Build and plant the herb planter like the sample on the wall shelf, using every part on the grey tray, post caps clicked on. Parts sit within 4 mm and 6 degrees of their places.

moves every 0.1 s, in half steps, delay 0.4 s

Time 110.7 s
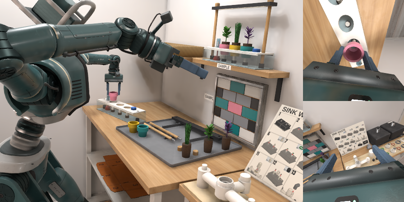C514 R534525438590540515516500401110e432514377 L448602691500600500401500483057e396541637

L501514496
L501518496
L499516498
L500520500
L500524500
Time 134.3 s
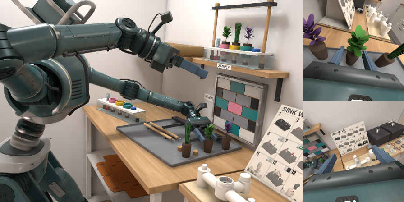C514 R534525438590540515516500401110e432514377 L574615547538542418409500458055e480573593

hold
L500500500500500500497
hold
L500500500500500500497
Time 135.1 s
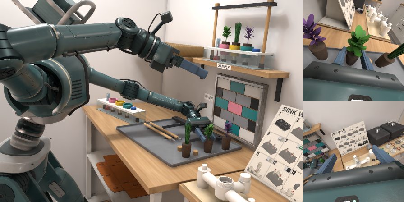C514 R534525438590540515516500401110e432514377 L574614547538542418409501458043e480573593

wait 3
L497480503
L491462511500498500500
L479454530500490500500
L463458548500482500500
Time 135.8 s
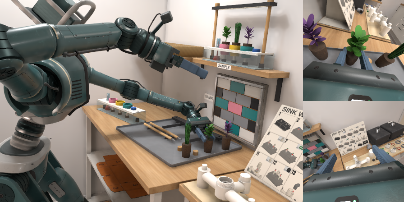C514 R534525438590540515516500401110e432514377 L574615547538542418409501458038e480573593

L448462566500476500500
L439466575500470500500
L432470580498468501500
L430474581498470501500
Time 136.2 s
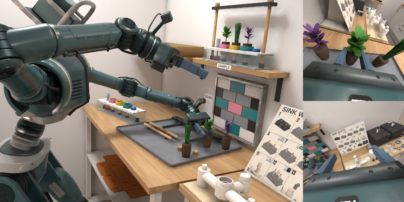C514 R534526438590540515516500401110e432514377 L572608549540542419410501455038e476571602

L430478581500470500500
L431482582500472500500
L431482582500472500500
L431486584500472500500
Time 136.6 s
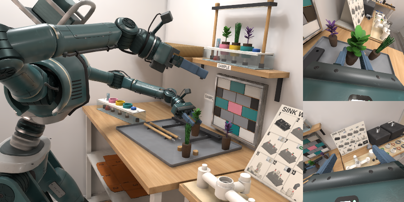C514 R534525438590540515517500401110e432514377 L559601565557542430422500437038e457565624

L431484584500472500500
L431488584500472500500
L431488584500472500500
L429488585500472500500
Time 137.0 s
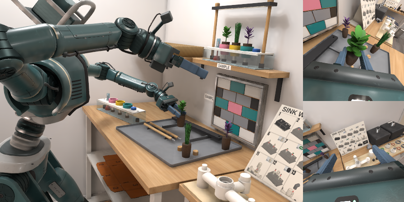C514 R534525438590540515516500401110e432514377 L542596585573542446440500420038e430554637

L429488585500474500500
L430488587500474500500
L430490587500472500500
L430490587501472502500
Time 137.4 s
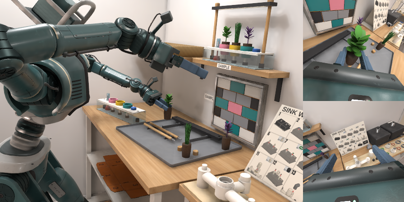C514 R534525438590540515516500401110e432514377 L529594601582542461457500410038e415547639

L430490587501472502500
L428490587500472500500e422496469
L428490586500472500500e425502466
L428492587500472500500e433498465
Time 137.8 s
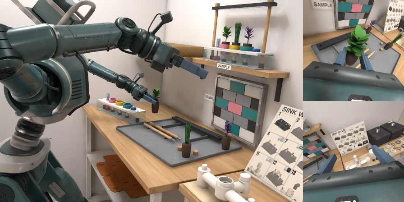C514 R534525438590540515516500401110e432514377 L513592620588542478476500403038e396540637

L426492588500470500500e439494463
L426490588500470500500e448492465
L426492588500470500500
L424494589500468500500
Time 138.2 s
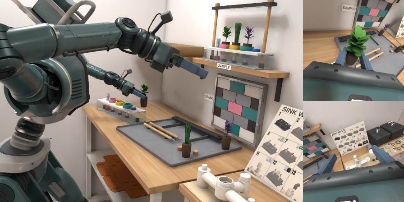C514 R534525438590540515516500401110e432514377 L497589638591542497497500400038e379538630

L424494589500468500500
L424494589503468501500
L424496589500466500500
L424500589500464500500
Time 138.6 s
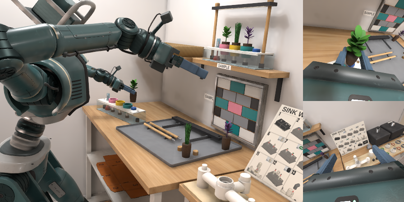C514 R534525438590540515516500401110e432514377 L481588657589542517519500402038e367537622

L430504581500464500500
L438510572500464500500
L456518551500474500500
L474524530500488500500
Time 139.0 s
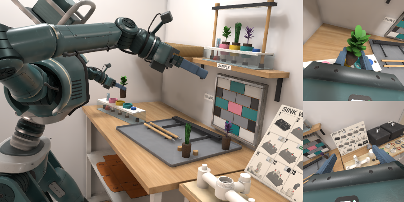C514 R534525438590540515516500401110e432514377 L464587676582542538542500409038e361534617

L487516513
L497506503501498502500
L500500500
hold
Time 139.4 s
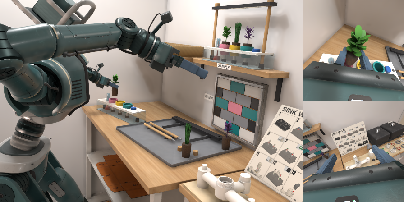C514 R534525438590540515516500401110e432514377 L451589691571542556562499422038e361533616

hold
L499508498
L499516496
L499518496
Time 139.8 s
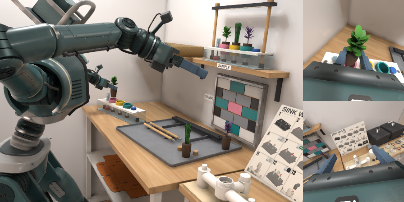C514 R534525438590540515516500401110e432514377 L450591692570543558564500423038e361534616

L499518498
L500528500
L500540500
L501544502
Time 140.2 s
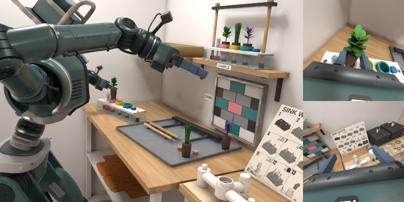C514 R534525438590540515516500401110e432514377 L450593692569543558564500423038e361535616

L500542500
L498530501
L498516501
hold
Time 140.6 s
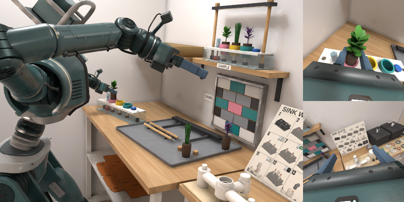C514 R534525438590540515516500401110e432514377 L449599692570543558564500423038e360541617

hold
hold
L500500500502500499514
hold
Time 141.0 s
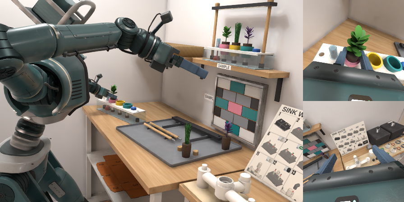C514 R534525438590540515516500401110e432514377 L449605692570543558564500423038e360548617

hold
hold
hold
hold
